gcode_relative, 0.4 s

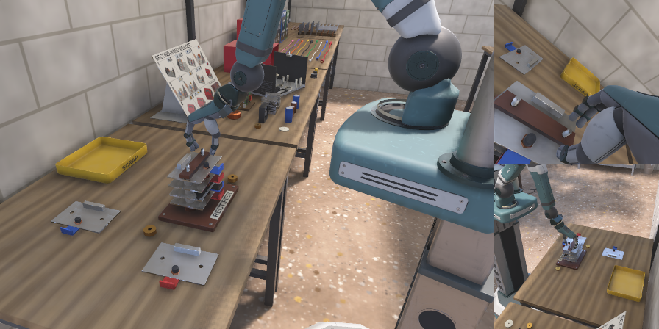R 516 79 148, 2 0 -100, 99 14 2, 41, tips 16 19 124, 24 74 126, 6 74 125. Base. Camera -27 687 552, 48 -73 -49, -83 -56 2

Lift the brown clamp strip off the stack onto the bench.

G91 G1 X-0.2 Y0.5 Z-14.1 A0.0 B0.0 C0.0 S40.6
